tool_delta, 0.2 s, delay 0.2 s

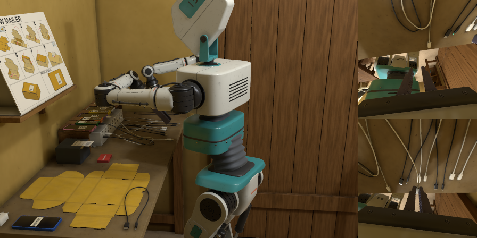R -83 633 1990, 33 94 -12, 33 1 94, 11. L -62 575 1775, 64 76 -8, 12 0 99, 28. Base. Camera 703, 0 31 95, 100 2 0

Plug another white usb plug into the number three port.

R519537493502500509489 L541562523499501499500 B500500500
